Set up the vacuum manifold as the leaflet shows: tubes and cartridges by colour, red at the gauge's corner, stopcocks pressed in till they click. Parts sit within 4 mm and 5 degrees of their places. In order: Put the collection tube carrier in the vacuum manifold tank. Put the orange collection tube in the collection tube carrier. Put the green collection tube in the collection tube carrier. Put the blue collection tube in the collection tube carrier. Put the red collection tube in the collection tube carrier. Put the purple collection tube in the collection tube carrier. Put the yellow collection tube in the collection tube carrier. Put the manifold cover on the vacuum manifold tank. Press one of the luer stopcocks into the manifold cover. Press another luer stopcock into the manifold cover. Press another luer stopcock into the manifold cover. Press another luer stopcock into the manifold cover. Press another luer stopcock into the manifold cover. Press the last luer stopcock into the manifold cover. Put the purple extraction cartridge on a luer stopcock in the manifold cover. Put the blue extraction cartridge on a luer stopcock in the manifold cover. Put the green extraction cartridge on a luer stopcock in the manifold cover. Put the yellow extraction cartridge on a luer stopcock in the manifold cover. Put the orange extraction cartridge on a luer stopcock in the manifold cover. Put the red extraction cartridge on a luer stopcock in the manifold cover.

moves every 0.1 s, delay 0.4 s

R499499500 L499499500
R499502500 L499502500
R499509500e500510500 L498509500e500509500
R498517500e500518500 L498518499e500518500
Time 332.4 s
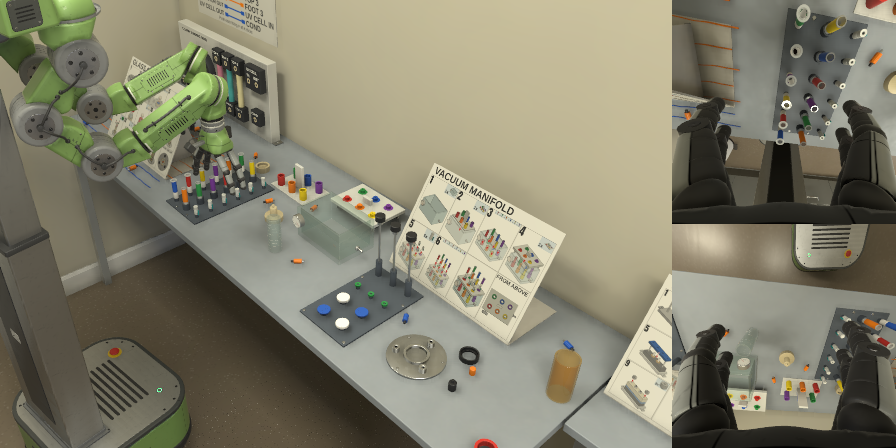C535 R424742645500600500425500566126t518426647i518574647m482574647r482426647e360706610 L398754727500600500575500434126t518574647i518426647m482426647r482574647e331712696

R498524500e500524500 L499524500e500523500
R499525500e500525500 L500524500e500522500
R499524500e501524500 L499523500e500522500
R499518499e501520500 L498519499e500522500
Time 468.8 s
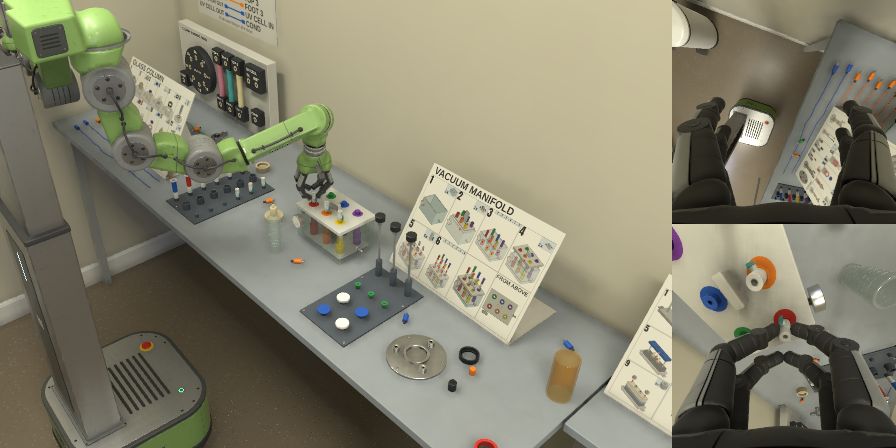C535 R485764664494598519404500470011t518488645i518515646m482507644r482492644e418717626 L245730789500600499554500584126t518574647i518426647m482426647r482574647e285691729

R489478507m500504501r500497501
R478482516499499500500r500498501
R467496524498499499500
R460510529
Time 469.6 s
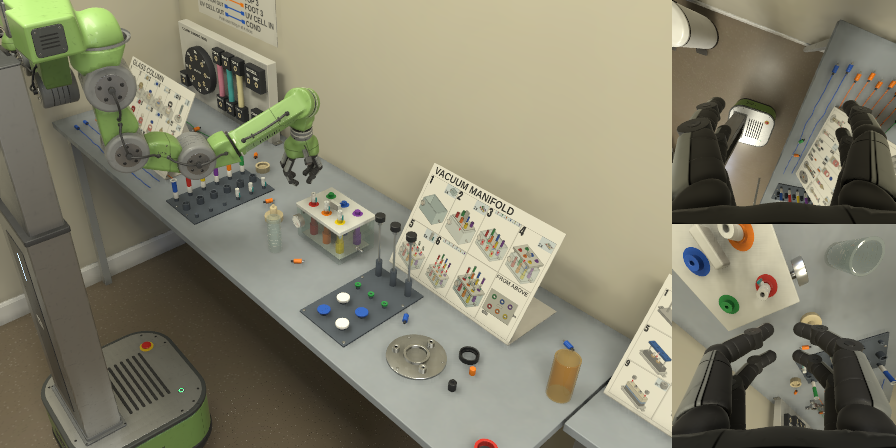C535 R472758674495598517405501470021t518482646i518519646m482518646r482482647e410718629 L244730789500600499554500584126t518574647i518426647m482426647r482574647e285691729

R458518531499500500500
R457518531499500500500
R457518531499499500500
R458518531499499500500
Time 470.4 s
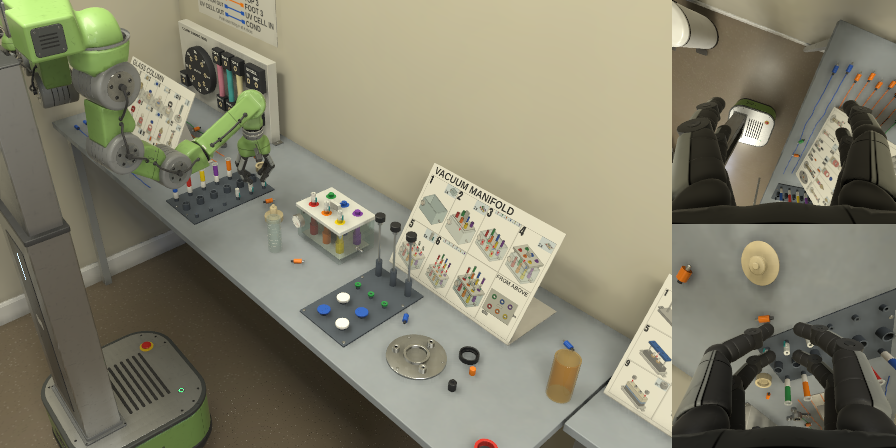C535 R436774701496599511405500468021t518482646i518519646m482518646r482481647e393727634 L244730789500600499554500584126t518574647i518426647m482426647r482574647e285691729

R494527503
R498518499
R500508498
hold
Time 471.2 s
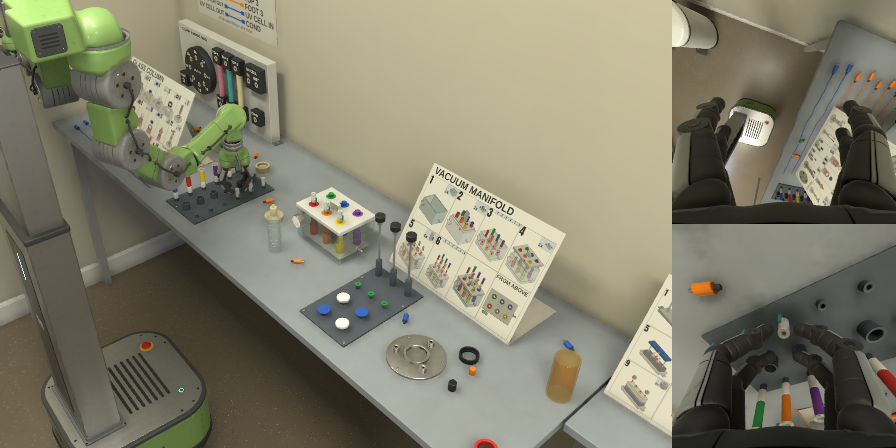C535 R423790711496599510405500468021t518482646i518519646m482518646r482481647e389731637 L244730789500600499554500584126t518574647i518426647m482426647r482574647e285691729

hold
R500499499t500504500i500496500m500495500r500505500
hold
Rt500504500r500505500
R500499499t500504500i500496500m500495500r500506500
Rt500504500i500496500m500496500
Rt500504500
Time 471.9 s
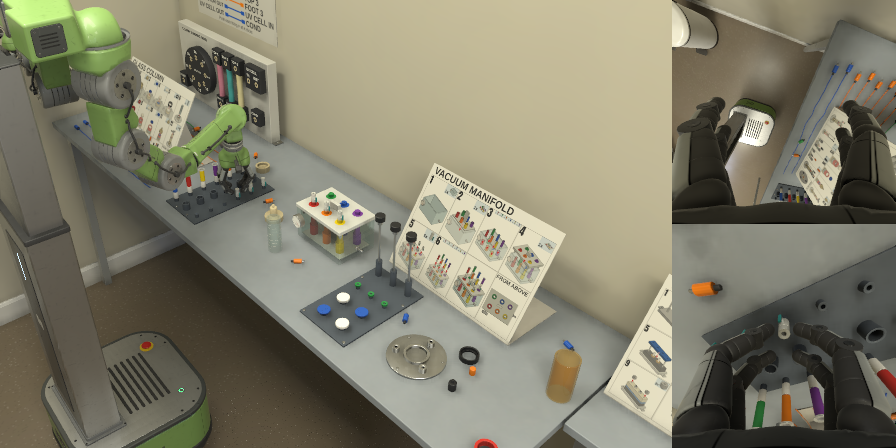C535 R423790711496599510405500468018t518484646i518517646m482516647r482483647e389731637 L244730789500600499554500584126t518574647i518426647m482426647r482574647e285691729

Rt500501500i500499500r500502499
R500498499t500504498i500494497m500495497r500506497
R500490499t500507496i500489495m500490495r500511495
R503481497t500509496i500487495m500489495r500512495
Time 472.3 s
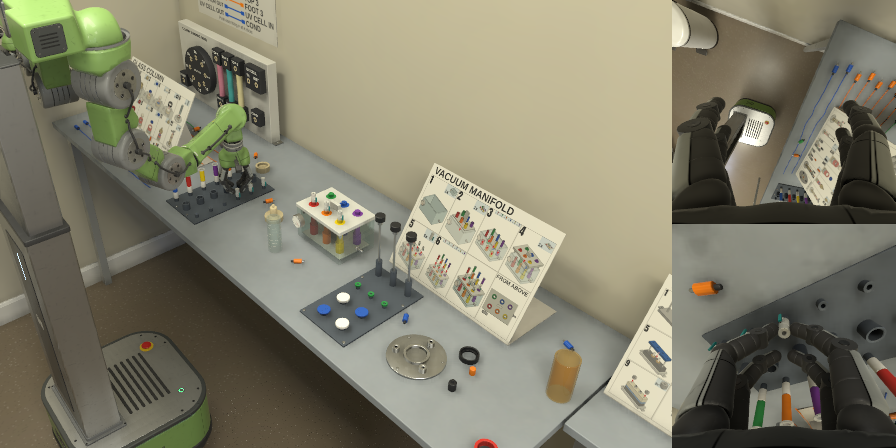C535 R423790711496599510405500468010t518488647i518514646m482511647r482489647e389731637 L244730789500600499554500584126t518574647i518426647m482426647r482574647e285691729

R515474489r500509496
R527472481
R536474475499500500500i500488495m500491496
R541478473
R543482472
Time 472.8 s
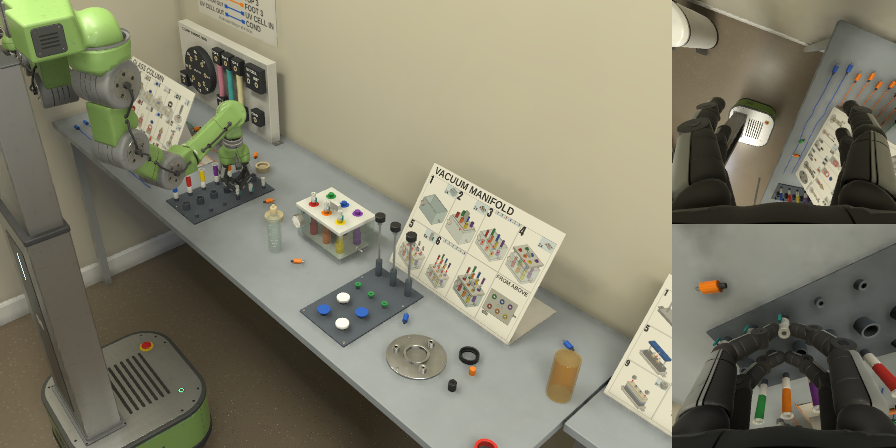C535 R424785711496599510405500468007t518489646i518512646m482507644r482495645e390730637 L244730789500600499554500584126t518574647i518426647m482426647r482574647e285691729

R542483472
R542483472
R542484471
R542485471500501500500
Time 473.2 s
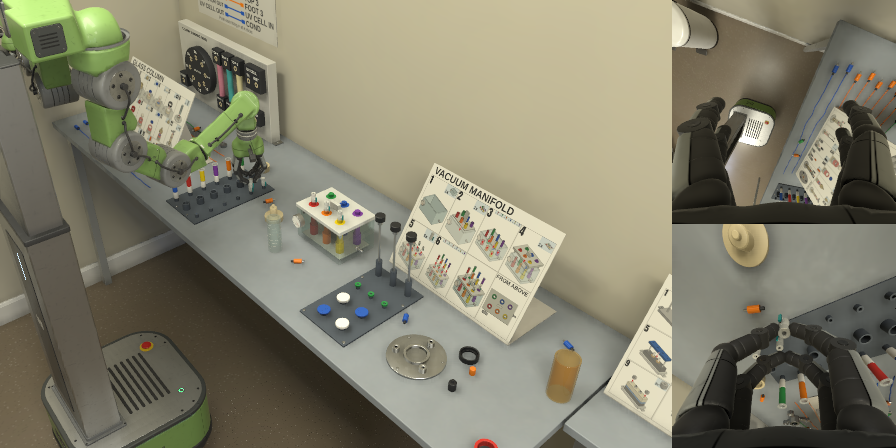C535 R440774701496599510405500468007t518489646i518512646m482506644r482495645e396726635 L244730789500600499554500584126t518574647i518426647m482426647r482574647e285691729

R542485472
R543485471
R543484471
R543484471
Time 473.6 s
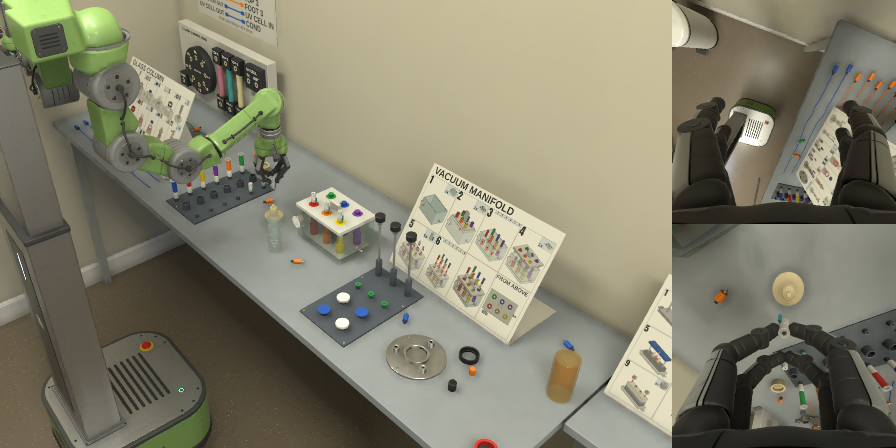C535 R458768689496599510405499469007t518489646i518512646m482506644r482495645e404722634 L244730789500600499554500584126t518574647i518426647m482426647r482574647e285691729

R542485472499501499500e527479497 Le500501500
R542485472
R542484472
R542486471
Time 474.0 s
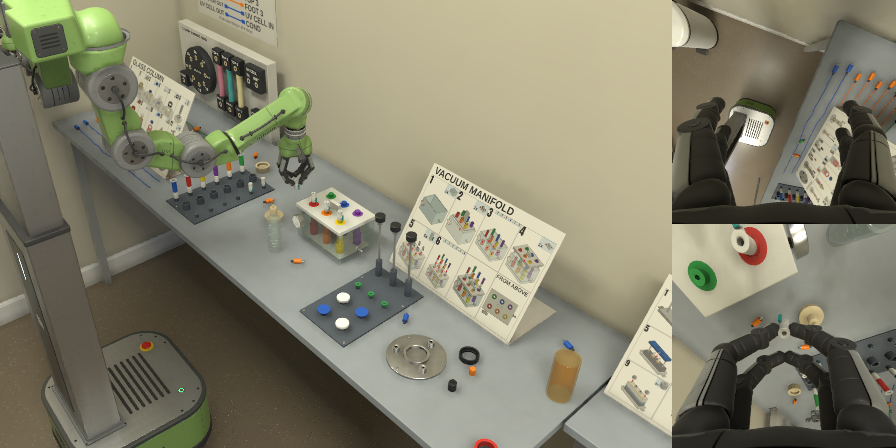C535 R474762679496599510405499469007t518489646i518512646m482506644r482495645e413717633 L244730789500600499554500584126t518574647i518426647m482426647r482574647e285691729

R543488471
R543492471
R541498472
R531509478500501499500
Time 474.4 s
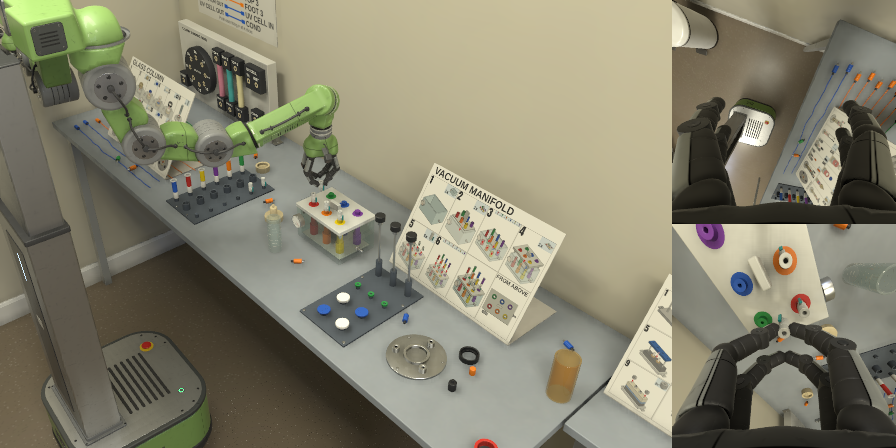C535 R492756668496599509405499470007t518489646i518512646m482506644r482495645e425708632 L244730789500600499554500584126t518574647i518426647m482426647r482574647e285691729

R520518486
R508519494
R502514498
R499508499
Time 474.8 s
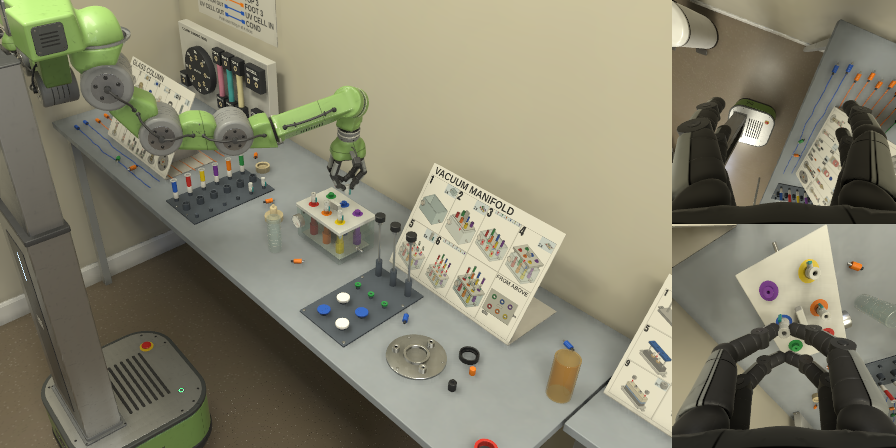C535 R511753656496599509405499470007t518489646i518512646m482506644r482495645e439698629 L244730789500600499554500584126t518574647i518426647m482426647r482574647e285691729

hold
hold
hold
hold
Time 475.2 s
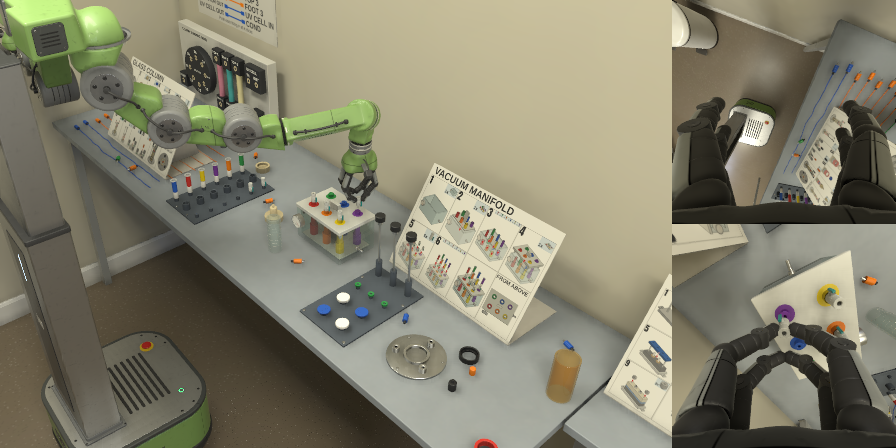C535 R516760653496600509404499471007t518489646i518512646m482506644r482495645e444696628 L245730789500600499554500584126t518574647i518426647m482426647r482574647e285691729

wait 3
R499499499
hold
R499499499
hold
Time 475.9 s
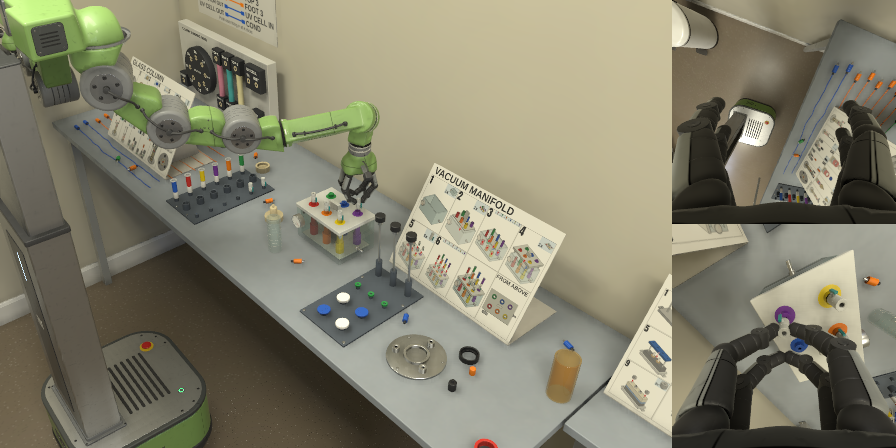C535 R516761653497600509404500471007t518489646i518512646m482506644r482495645e443697628 L244730789500600499554500584126t518574647i518426647m482426647r482574647e285691729

R499499499
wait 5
R499500499500499500500
R498501499500497500500
R498504499
R499506499
R500507499
R500506499
R499504498
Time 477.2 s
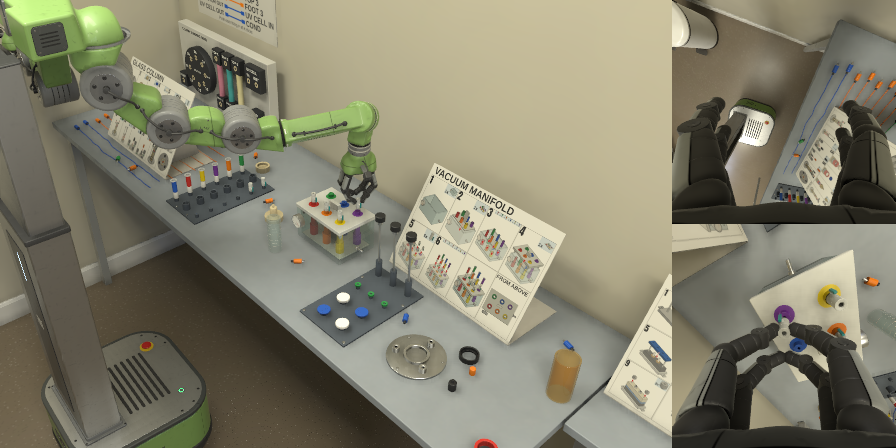C535 R516761653497600509405500468007t518489646i518512646m482506644r482495645e443697628 L244730789500600499554500584126t518574647i518426647m482426647r482574647e285691729

hold
hold
R499501499
Rt500512495i500483493m500486494r500513494
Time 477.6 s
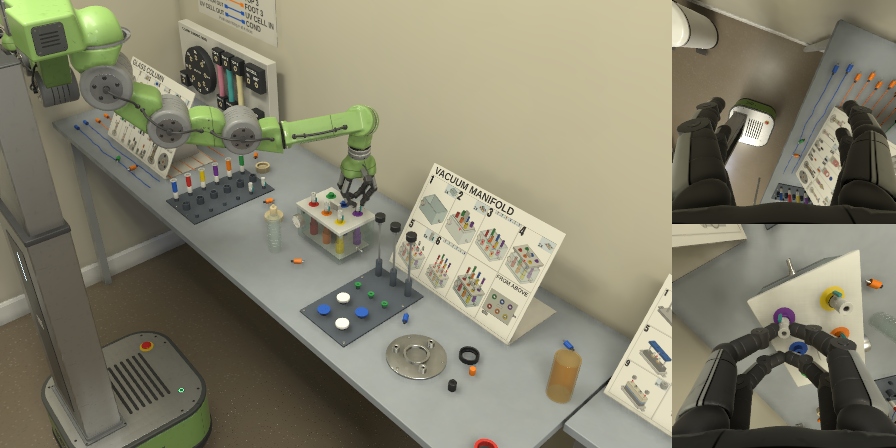C535 R516764653496600509405500468007t518489646i518512646m482506644r482495645e443698628 L244730789500600499554500584126t518574647i518426647m482426647r482574647e285691729

R499503499t500523487i500468481m500472482r500528482
R499506499t500534477i500455465m500459466r500541465
R498509499t500534476i500453462m500458464r500542463
R498511499m500458464r500542463
R498514499
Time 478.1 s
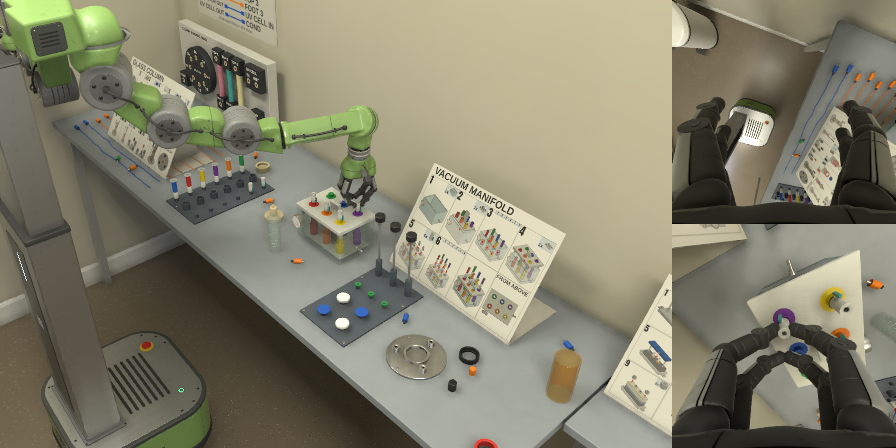C535 R516764653497600509405500468006t518490646i518512646m482505644r482495644e443698628 L244730789500600499554500584126t518574647i518426647m482426647r482574647e285691729

R498515499i500453464
R497515499
hold
hold
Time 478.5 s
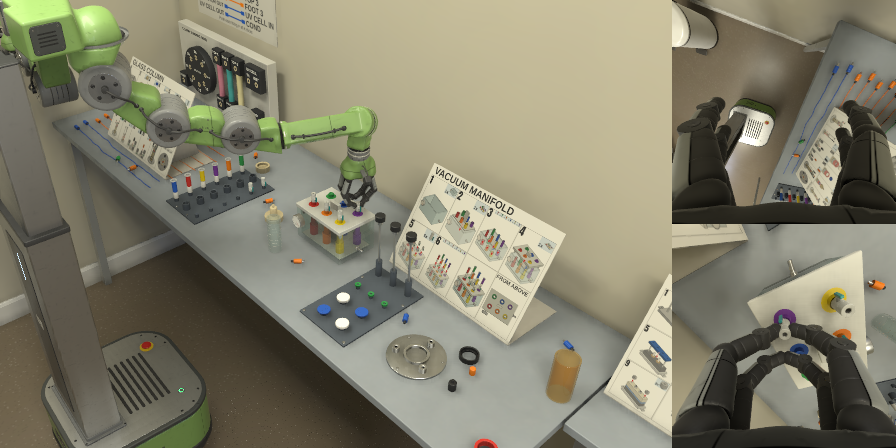C535 R516764653498600509405501468004t518491644i518512645m482505644r482496644e444697628 L244730789501600499554500584126t518574647i518426647m482426647r482574647e285691729

R497517498
R497519498
hold
hold
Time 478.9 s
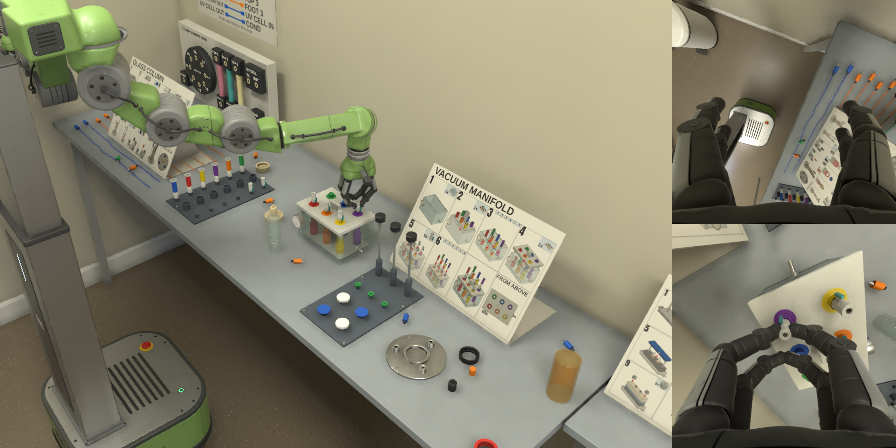C535 R516765653498600508405501468004t518491644i518512645m482505644r482496644e444698628 L244730789500600500554500584126t518574647i518426647m482426647r482574647e285691729

hold
R497510499t500526485i500461476m500466476r500534475
R498503499t500509496i500485495m500487494r500513494
R499502499t500500499i500500501m500500501r500500501
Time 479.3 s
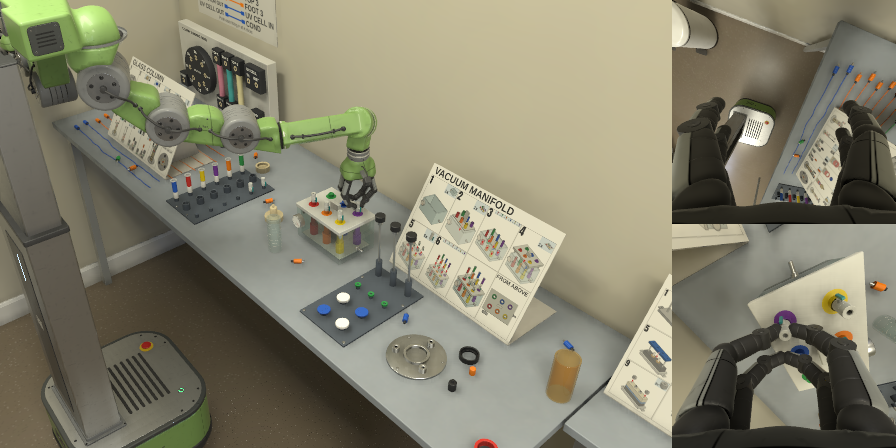C535 R516765653499600508405501468005t518491644i518512645m482505644r482496644e444698628 L243730789501600500554500584126t518574647i518426647m482426647r482574647e285691729

Rt500499500i500501500m500501500r500499500
Rt500498499i500501499m500501499r500499499
Rt500498500i500501499m500501499r500499499
R498500499t500497499i500503499m500503499r500497499
R499498499t500497500i500503500
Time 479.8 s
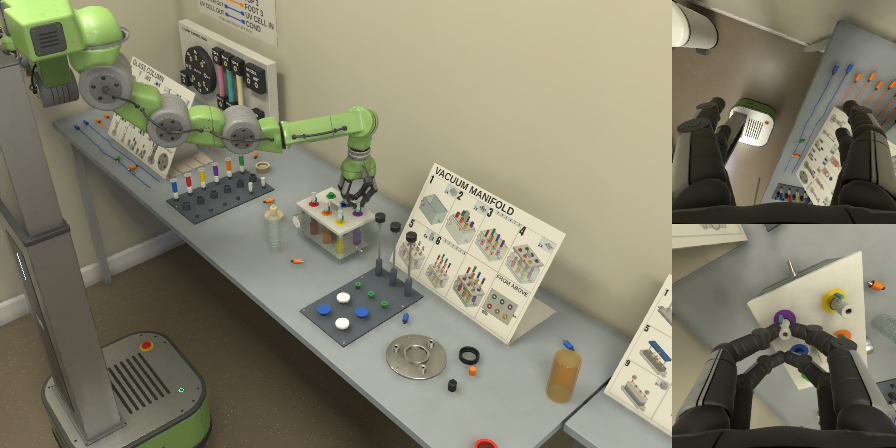C535 R516765653497600508405500468008t518490645i518514646m482506645r482494645e444698628 L245730789500600499554500584126t518574647i518426647m482426647r482574647e285691729

R499490499i500501500
R498480500t500499501m500504501r500496501
R492471505t500499502i500500501m500506502r500493502
R484468511t500498502i500501501m500507502r500493502
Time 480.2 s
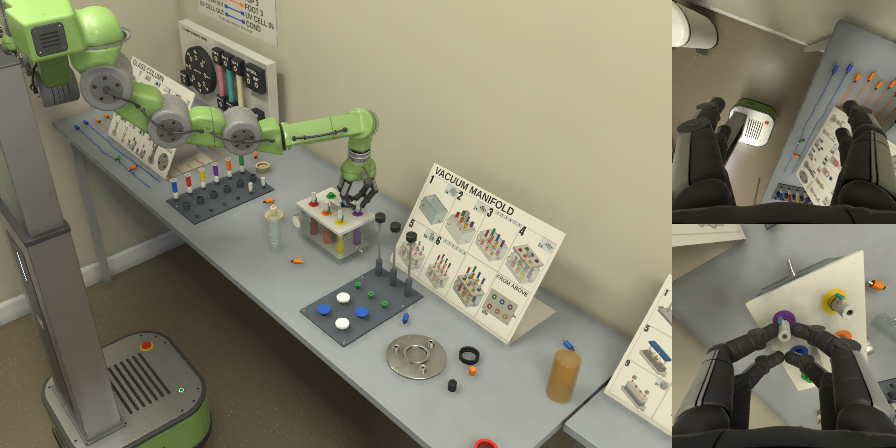C535 R516765653497600509405500468014t518486644i518516645m482508644r482492644e443698628 L245730789500600499554500584126t518574647i518426647m482426647r482574647e285691729

R473481521t500498501r500494501
R463499529t500498501i500501501m500504501r500496501
R458511532
R459514532
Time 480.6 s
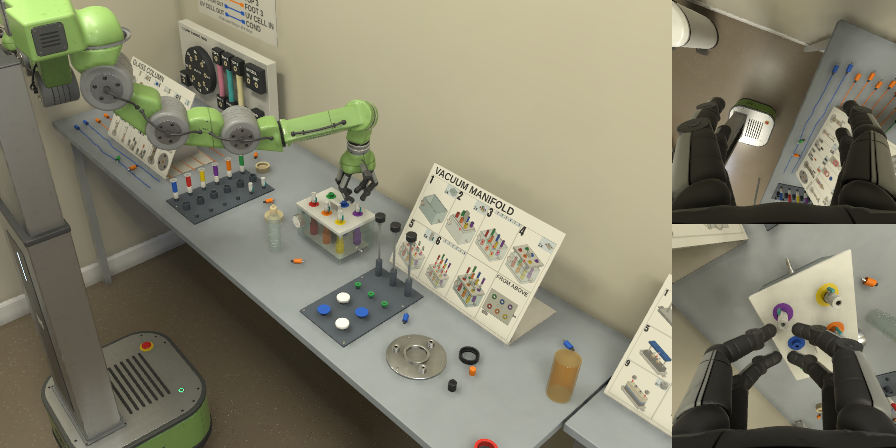C535 R515758654497600509405500468016t518485645i518517645m482512645r482488645e442698628 L245730789500600499554500584126t518574647i518426647m482426647r482574647e285691729

R459515532
R460515531
R460514531
R459514531
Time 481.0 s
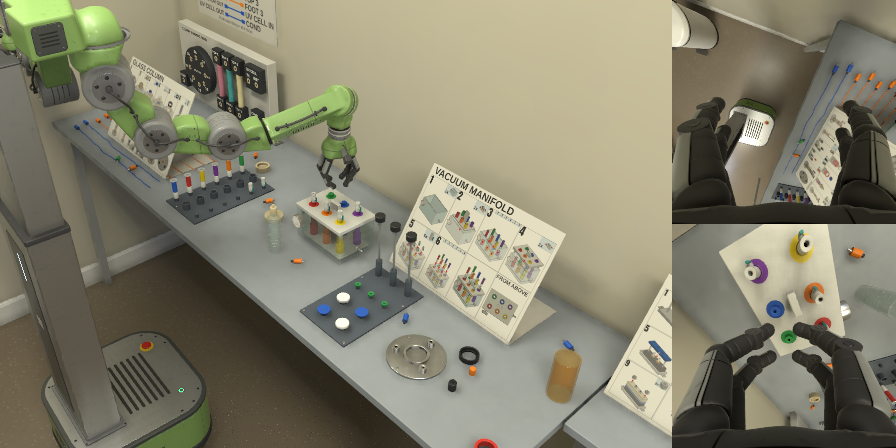C535 R498756667497600509405500468020t518482647i518518647m482518646r482482646e428707633 L244730789500600499554500584126t518574647i518426647m482426647r482574647e285691729

R459514531
R460514532
R460514532
R460514531
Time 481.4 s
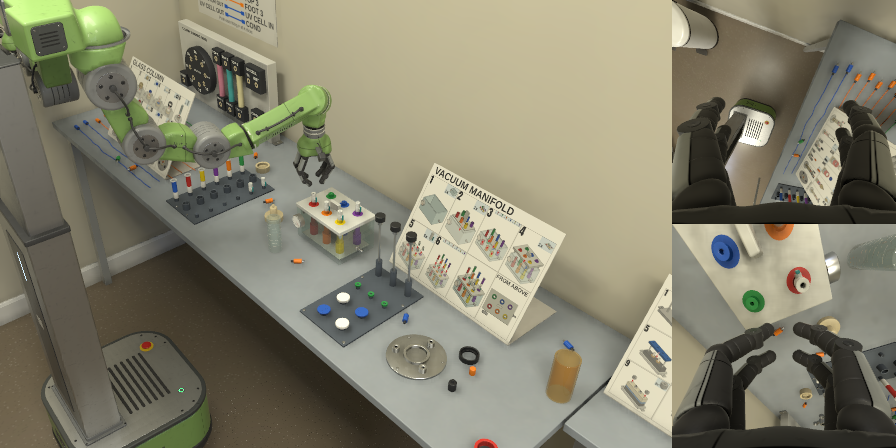C535 R481762680497600509405500468020t518482647i518518647m482518646r482482646e417715636 L244730789500600499554500584126t518574647i518426647m482426647r482574647e285691729

R460515530501500500500
R460514531
R459514531
R460514531
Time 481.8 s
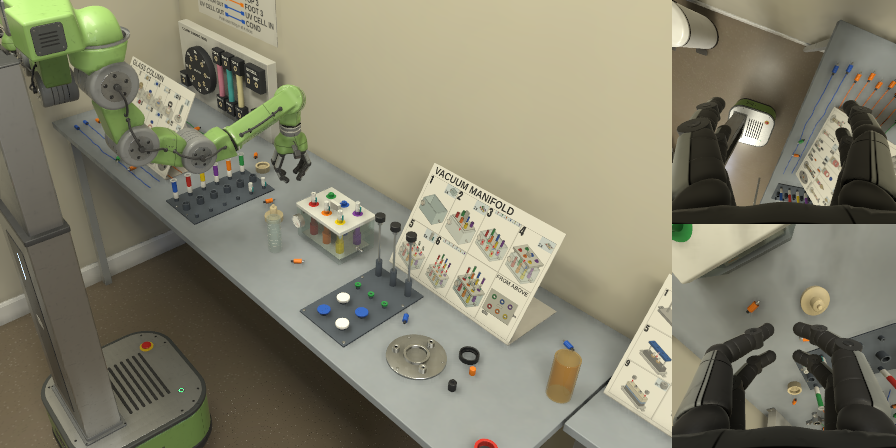C535 R464768694497600509405500468020t518482647i518518647m482518646r482482646e407720639 L244730789500600499554500584126t518574647i518426647m482426647r482574647e285691729

R461516531
R463518529
R473524521
R484527512
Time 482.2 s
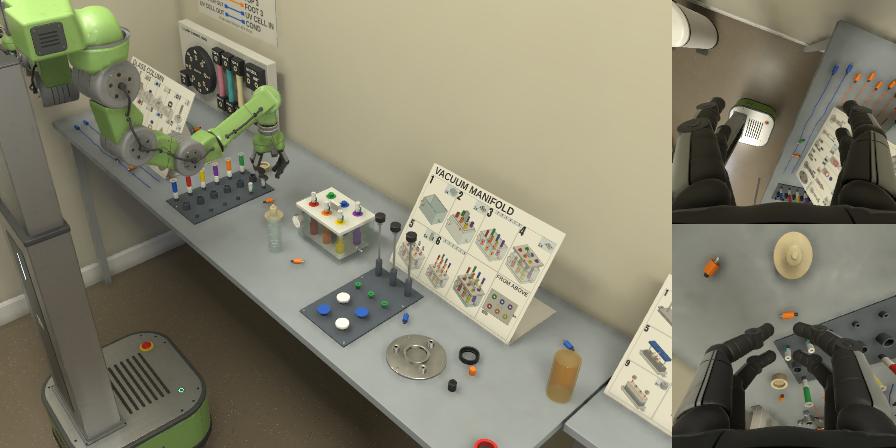C535 R447774708497600509405500468020t518482647i518518647m482518646r482482646e400723643 L244730789500600499554500584126t518574647i518426647m482426647r482574647e285691729

R493524504
R499516499
R500508498
hold
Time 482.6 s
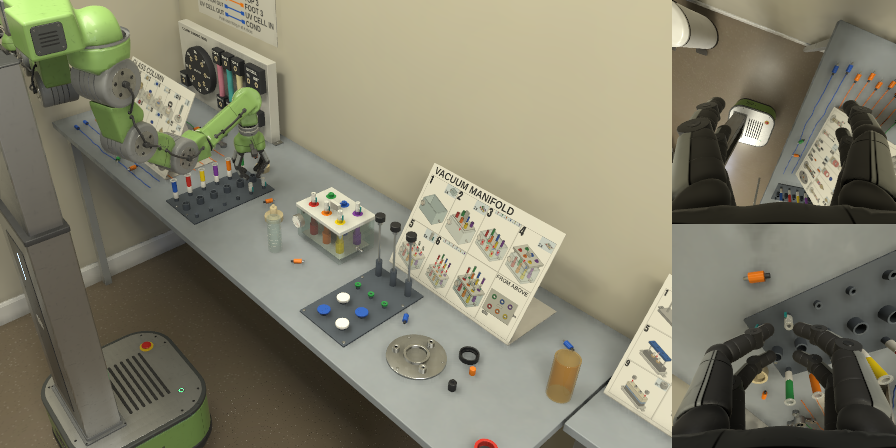C535 R433784719497600509405500468020t518482647i518518647m482518646r482482646e396725647 L244730789500600499554500584126t518574647i518426647m482426647r482574647e285691729

R500499499501499500500
hold
hold
hold
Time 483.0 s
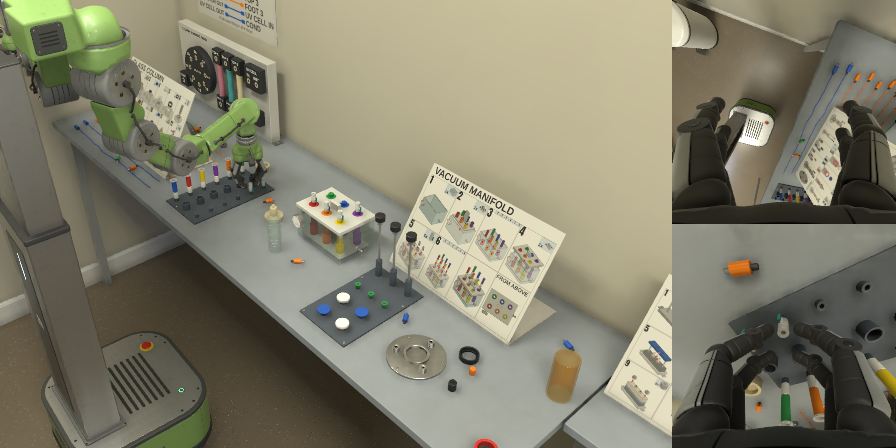C535 R432790719497600509405500468020t518482647i518518647m482518646r482482646e396726647 L244730789500600499554500584126t518574647i518426647m482426647r482574647e285691729

hold
hold
R501499498
hold
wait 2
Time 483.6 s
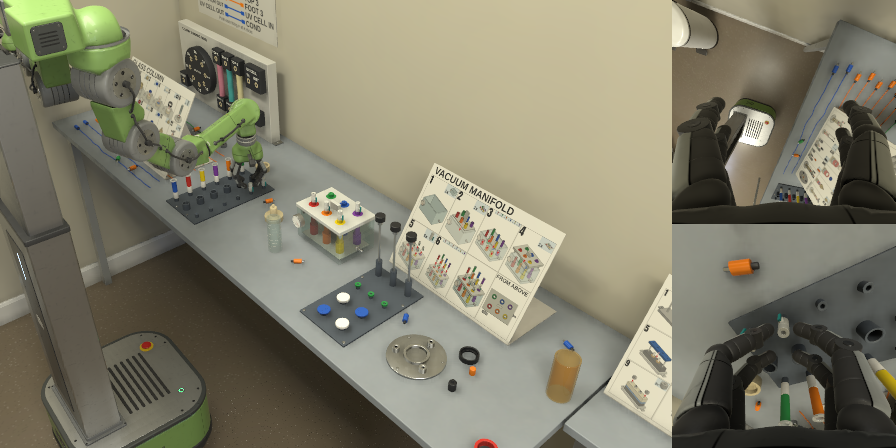C535 R432790719497599510405500468020t518482647i518518647m482518646r482482646e396726646 L244730789500600499554500584126t518574647i518426647m482426647r482574647e285691729

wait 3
R499500499t500506500i500495500m500496500r500505500
hold
R499500499t500506500i500495500m500496500
Rt500504500i500495500m500496500r500505500
Rt500501500i500498500m500496500r500504500
Rt500502499m500498500r500501500
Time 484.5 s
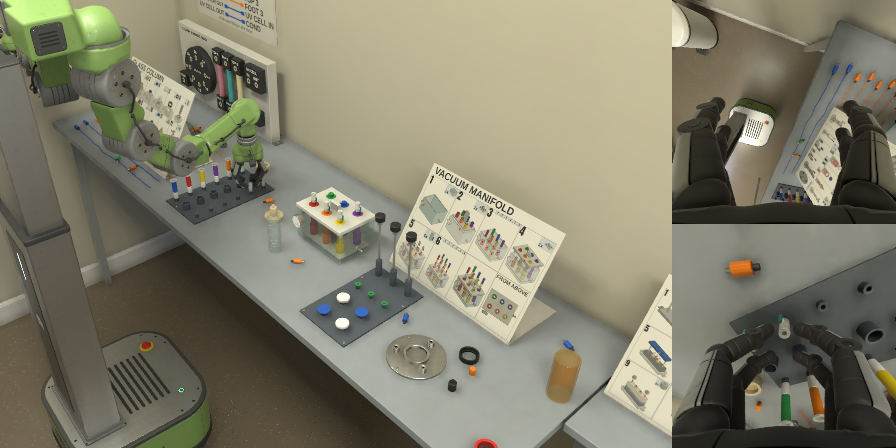C535 R433790719497599510405500468019t518483647i518518647m482518646r482482646e396726646 L244730789500600499554500584126t518574647i518426647m482426647r482574647e285691729

Rt500505498i500494497m500496498r500504498
R500498499t500509496i500489495m500492496r500508496
R500490499t500511496i500486494m500489495r500511495
R502480497
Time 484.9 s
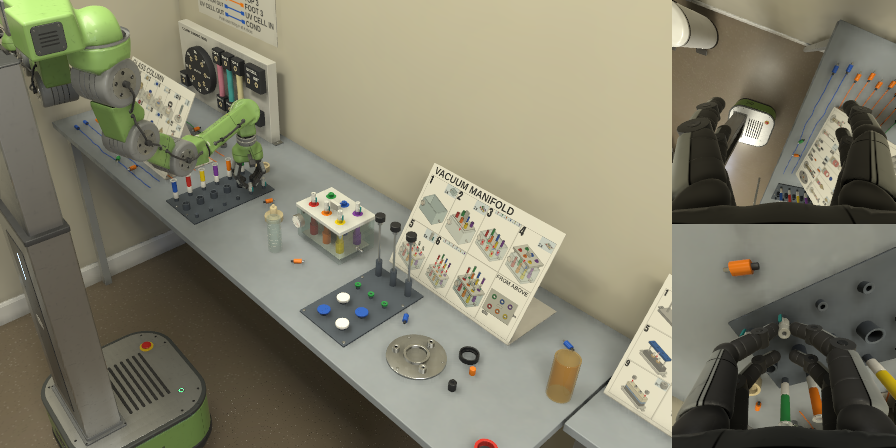C535 R432790719497599510405500467010t518488647i518514647m482512646r482489647e396726646 L244730789500600499554500584126t518574647i518426647m482426647r482574647e285691729

R511470490i500486494
R523466481
R533469474500501500500
R538476469
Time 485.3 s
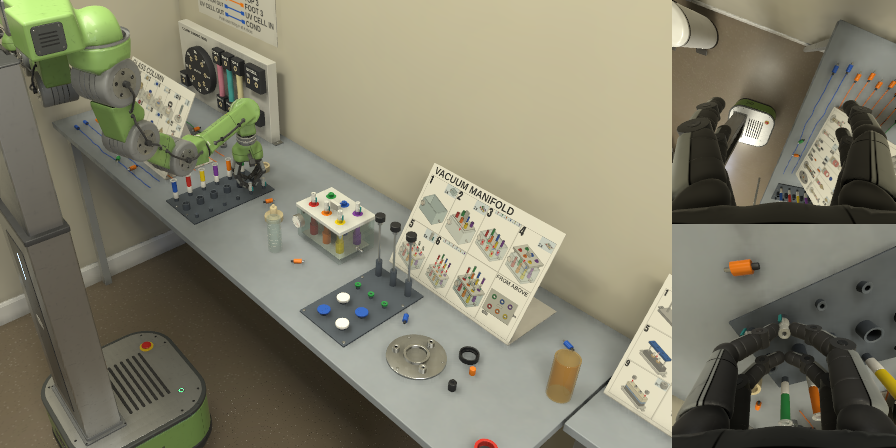C535 R433787719497599510405500467007t518489647i518513646m482507644r482494644e396725646 L244730789500600499554500584126t518574647i518426647m482426647r482574647e285691729

R541481467
R542485467
R542486467499500500500
R542487467
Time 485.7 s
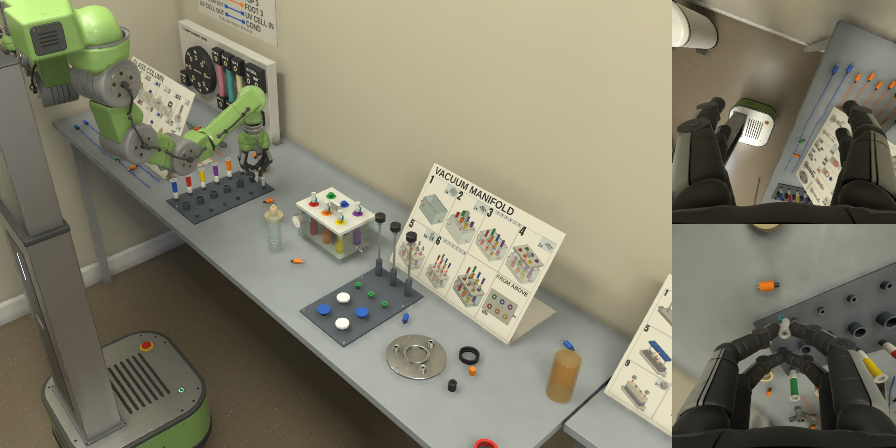C535 R443775711497599510405501468007t518490647i518513646m482506644r482494644e400723643 L244730789500600499554500584126t518574647i518426647m482426647r482574647e285691729

R542487467
R541487467
R542487466
R542488466499501499500
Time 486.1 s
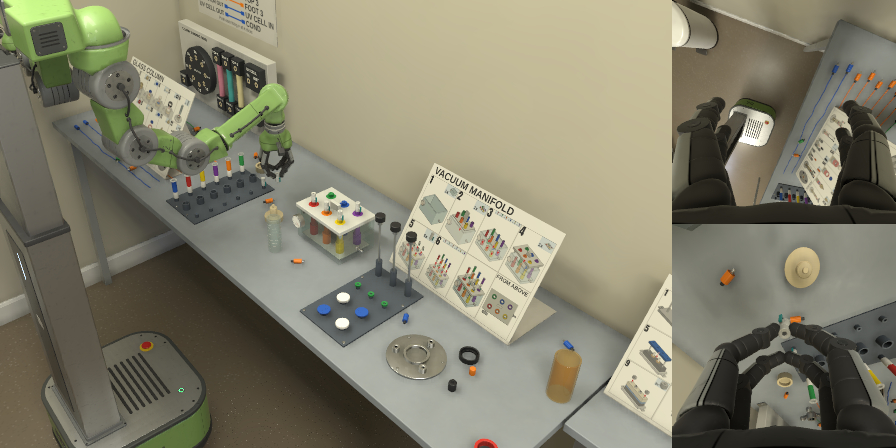C535 R461768698497599510405500468007t518490647i518513646m482506644r482494644e408719640 L244730789500600499554500584126t518574647i518426647m482426647r482574647e285691729

R542488467
R542488467
R541488467
R541489467500501500500
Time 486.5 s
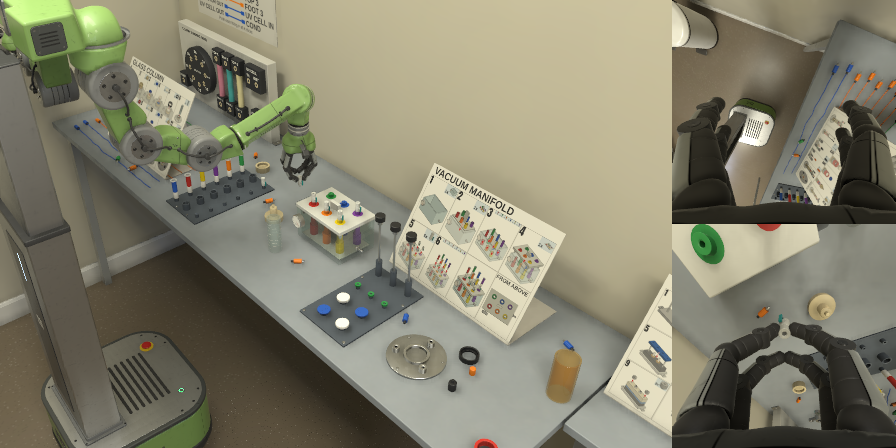C535 R479763685497599510405500468007t518490647i518513646m482506644r482494644e418714637 L244730789500600499554500584126t518574647i518426647m482426647r482574647e285691729

R535494472
R527500477
R514506487
R504509495
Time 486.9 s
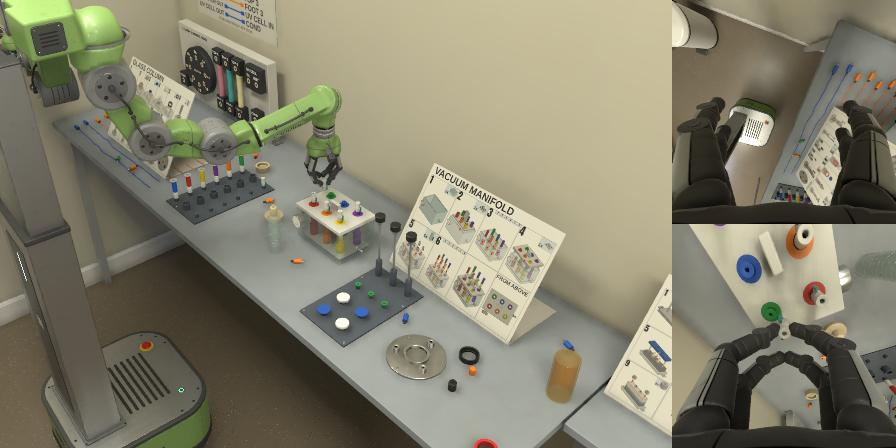C535 R497758671497600509405500469007t518490647i518513646m482506644r482494644e431706634 L244730789500600499554500584126t518574647i518426647m482426647r482574647e285691729

R499507499500500499500
hold
hold
hold
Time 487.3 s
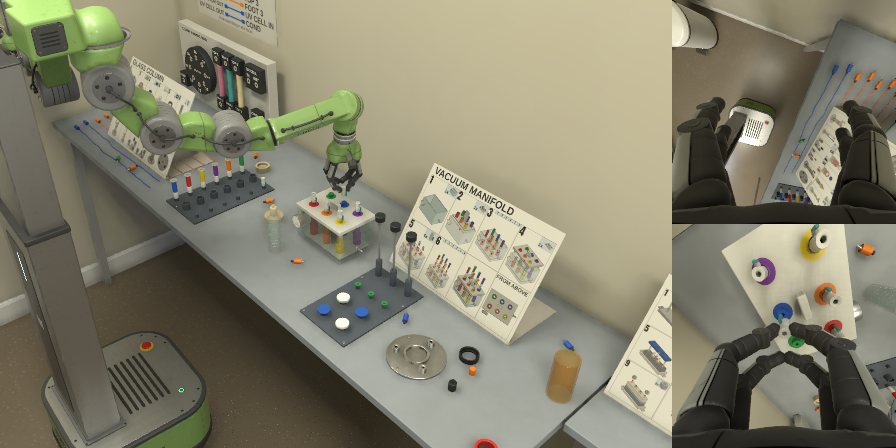C535 R506759664496599509405499470007t518490647i518513646m482506644r482494644e436703632 L245730789500600499554500584126t518574647i518426647m482426647r482574647e285691729

hold
hold
hold
R500500499
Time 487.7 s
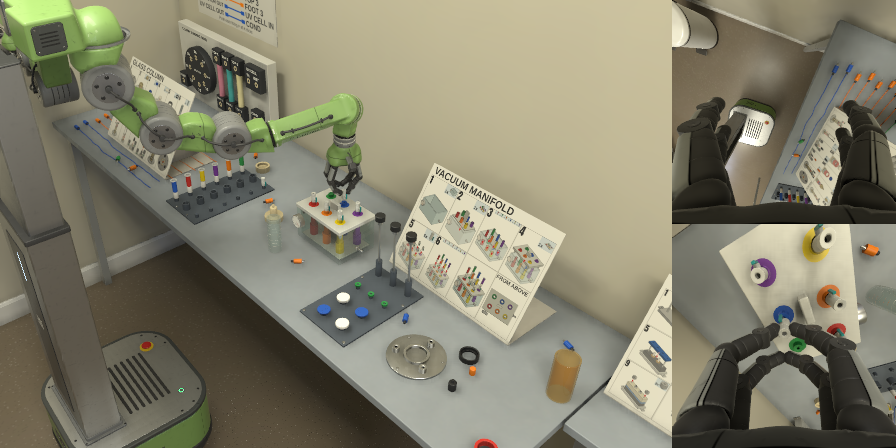C535 R506761664497600509405500470007t518490647i518513646m482506644r482494644e436703632 L244730789500600499554500584126t518574647i518426647m482426647r482574647e285691729

R501501499
R501504499
R500506499
R500507499
R500506499
hold
R499501498
